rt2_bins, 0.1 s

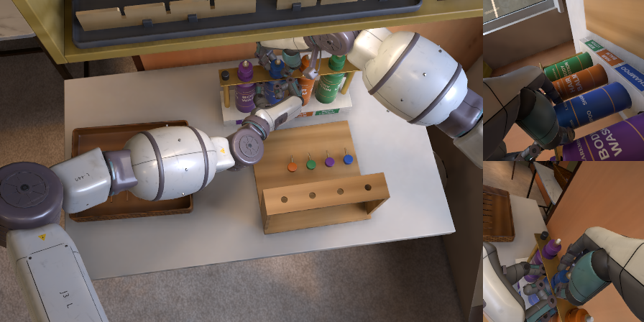R 835 -79 223, 0 -1 -100, 68 73 -1, 23, tips 21 36 153, 31 79 155, 6 80 154. L 832 -80 164, 96 0 -26, 0 100 0, 27, tips 22 -26 153, 22 -91 154, 8 -55 79. Base. Camera 263 77 1195, 33 -4 -94, -13 -99 0

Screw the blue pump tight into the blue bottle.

0 128 128 128 128 128 99 237 128 128 128 128 128 128 128 128 128 128 128 128 128 128 128 229 128 128 128 128 128 128 128 128 128 128 128 128
